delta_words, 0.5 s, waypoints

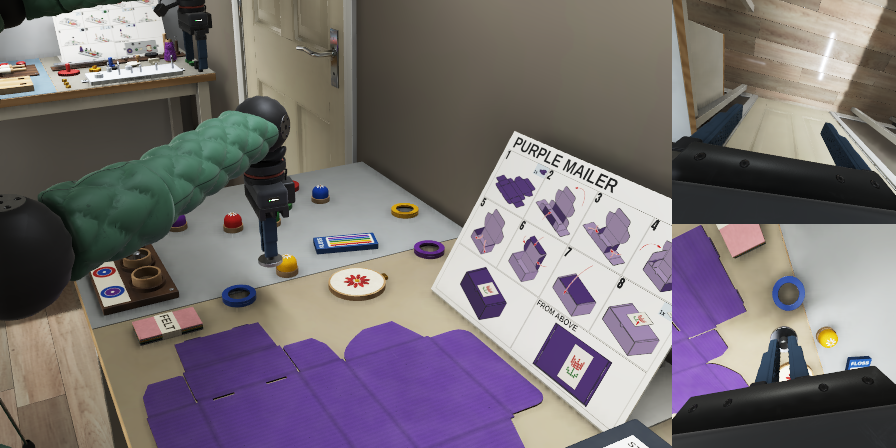R -118 546 1066, 1 100 0, -32 0 95, 13. L -363 414 1861, 0 100 0, -44 0 90, 110. Base. Camera 647, -1 43 90, 100 1 0

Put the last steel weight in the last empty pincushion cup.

R left 191 down 3 away 29 ccw 5 close 13 L right 0 tipaway 0 B500500500
